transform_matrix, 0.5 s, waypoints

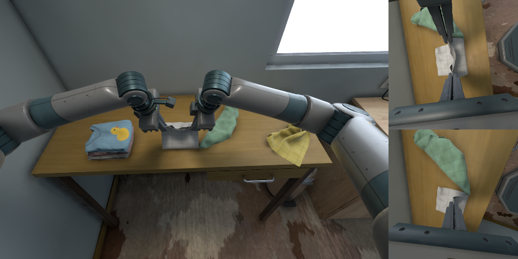R 616 -31 948, 32 20 -93, -95 0 -32, 2. L 618 88 949, 32 -17 -93, -95 1 -32, 2. Base. Head -3 49. Camera 134 -4 1488, 66 -3 -75, -5 -100 0
right matrix: 0.064 -0.947 0.315 0.616 -0.980 -0.001 0.198 -0.031 -0.187 -0.322 -0.928 0.948; gripper: 0.002
left matrix: -0.063 -0.947 0.316 0.618 -0.985 0.008 -0.175 0.088 0.163 -0.322 -0.933 0.949; gripper: 0.002
base: 0.000 0.000 0.000
head: -0.050 0.851

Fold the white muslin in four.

right matrix: 0.005 -0.999 0.035 0.669 -0.980 0.003 0.201 -0.029 -0.201 -0.035 -0.979 0.920; gripper: 0.000
left matrix: -0.015 -0.999 0.030 0.671 -0.985 0.010 -0.174 0.089 0.174 -0.032 -0.984 0.921; gripper: 0.000
